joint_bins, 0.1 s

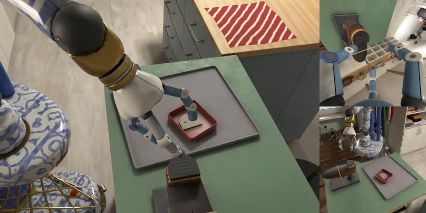R joints 103 -13 94 100 29 44 -24, 575 49 290, 63 6 -78, 78 7 63, 81, tips 0 -49 146, 42 24 147, -42 24 147. Torso joints 498. Camera 667 -251 741, -25 60 -76, 92 40 2

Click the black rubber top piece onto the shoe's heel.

83 125 82 140 143 114 114 146 128 128 128 128 128 128 128 128 128 129
